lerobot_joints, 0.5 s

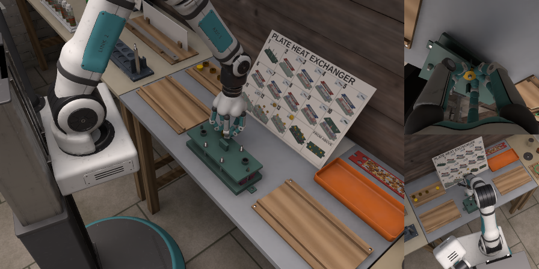R joints -1 23 122 -7 39 100, 482 -8 82, -7 -8 -99, -5 -100 8, 19, tips 0 -17 145, 13 2 143, 9 12 145, -5 19 146, -12 -16 144. Torso joints 667. Base. Camera 50 -701 886, 31 63 -71, 90 -43 2
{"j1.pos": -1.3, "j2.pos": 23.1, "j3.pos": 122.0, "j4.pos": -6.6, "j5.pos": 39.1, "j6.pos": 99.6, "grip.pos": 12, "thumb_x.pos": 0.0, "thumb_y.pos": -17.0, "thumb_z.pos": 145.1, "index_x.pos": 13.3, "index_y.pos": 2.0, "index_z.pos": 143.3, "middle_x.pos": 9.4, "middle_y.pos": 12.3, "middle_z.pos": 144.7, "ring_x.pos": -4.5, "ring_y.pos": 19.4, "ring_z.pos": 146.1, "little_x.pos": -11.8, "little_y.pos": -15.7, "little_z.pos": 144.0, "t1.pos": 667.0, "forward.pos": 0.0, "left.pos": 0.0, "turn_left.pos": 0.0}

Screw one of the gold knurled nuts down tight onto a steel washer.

{"j1.pos": -1.4, "j2.pos": 23.5, "j3.pos": 121.5, "j4.pos": -6.5, "j5.pos": 39.1, "j6.pos": 99.7, "grip.pos": 2, "thumb_x.pos": 0.0, "thumb_y.pos": -8.3, "thumb_z.pos": 140.5, "index_x.pos": 11.7, "index_y.pos": -0.1, "index_z.pos": 142.5, "middle_x.pos": 1.1, "middle_y.pos": 8.9, "middle_z.pos": 140.8, "ring_x.pos": -3.3, "ring_y.pos": 2.2, "ring_z.pos": 138.0, "little_x.pos": -2.6, "little_y.pos": -3.7, "little_z.pos": 136.6, "t1.pos": 667.0, "forward.pos": -0.3, "left.pos": -0.1, "turn_left.pos": 0.0}
